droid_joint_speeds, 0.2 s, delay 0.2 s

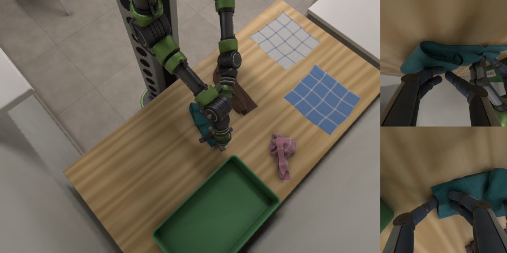R joints 16 -10 86 -15 -45 -153, 401 -328 799, -10 7 -99, -81 58 12, 21, tips 0 -20 145, 12 18 147, -12 19 147. L joints -52 5 54 128 -16 101, 309 -253 827, -23 -76 -61, 88 -43 20, 3, tips 0 11 146, 12 -9 146, -12 -10 147. Torso joints 784. Base. Camera 441 -624 1750, -16 29 -94, 86 51 1

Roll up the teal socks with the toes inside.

[0.00, 0.00, 0.00, 0.00, 0.00, 0.00, 0.95, 0.000, 0.015, 0.000, 0.000, -0.017, 0.001, 0.000, -0.006, 0.000, 0.00, 0.00, 0.00, 0.00, 0.00, 0.00, 0.98, 0.000, 0.000, 0.000, 0.000, 0.000, 0.000, 0.000, 0.000, 0.000, 0.000, 0.000, 0.000, 0.00]
